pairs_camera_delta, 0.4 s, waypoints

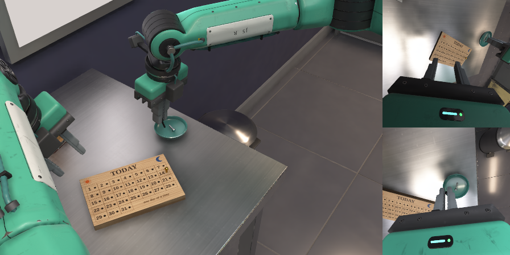R -68 -26 929, -9 69 72, 64 -52 57, 6. L -209 52 720, 29 49 82, 67 -72 19, 40. Camera 669, 0 -74 -68

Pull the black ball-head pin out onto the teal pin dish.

R: position x=+2 y=+0 z=+5 rotation rx=-0.5 ry=+3.2 rz=+0.2 grip=-6 | L: position x=+0 y=+1 z=+0
